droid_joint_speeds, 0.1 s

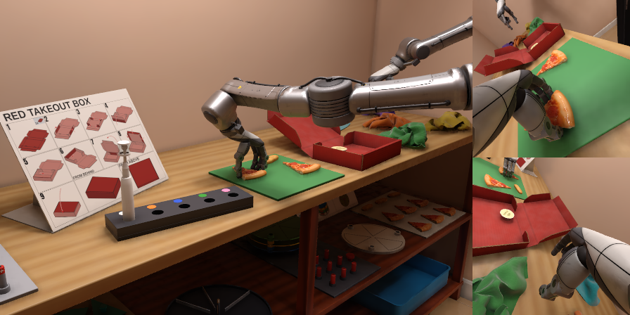R joints 109 96 -122 120 96 -29 7, 583 -406 1033, 0 0 -100, 84 54 0, 46, tips 12 8 133, 16 94 135, 7 47 80, -11 43 71. L joints 72 37 -58 40 114 -89 -91, 746 252 903, 0 -1 -100, 27 96 -1, 61, tips 12 -10 134, 25 -90 135, 6 -85 135, -11 -83 132. Torso joints 724. Base. Camera 24 1378 1360, 54 -79 -30, -82 -57 0

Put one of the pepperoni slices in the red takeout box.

[0.00, 0.02, -0.01, 0.02, -0.03, 0.00, 0.02, 0.56, 0.000, 0.000, 0.000, 0.000, 0.000, 0.000, 0.000, 0.000, 0.000, 0.000, 0.000, 0.000, 0.15, 0.28, -0.13, 0.44, 0.23, -0.01, 0.31, 0.56, 0.000, 0.000, 0.000, 0.000, 0.000, 0.000, 0.000, 0.000, 0.000, 0.000, 0.000, 0.000, 0.004, 0.000, 0.000, 0.00]
